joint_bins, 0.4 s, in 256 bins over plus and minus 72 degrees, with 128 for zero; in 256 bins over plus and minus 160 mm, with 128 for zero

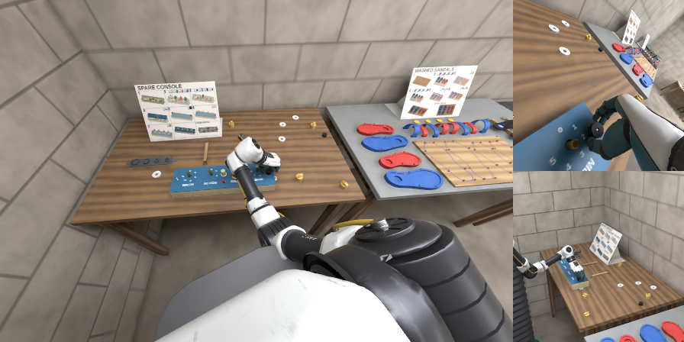R joints 23 -5 78 -42 -98 82, 483 -294 72, -1 1 -100, 5 -100 -1, 31, tips 15 24 124, 24 70 126, 6 68 125, -10 43 56, -22 42 51. Torso joints 428. Base. Head -25 52. Camera 63 -35 704, 55 -26 -79, -42 -91 0

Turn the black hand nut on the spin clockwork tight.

108 141 161 171 159 47 83 128 128 128 128 129 128 128 129 128 128 126 134 128 127 132 128 128 128 128 128 128
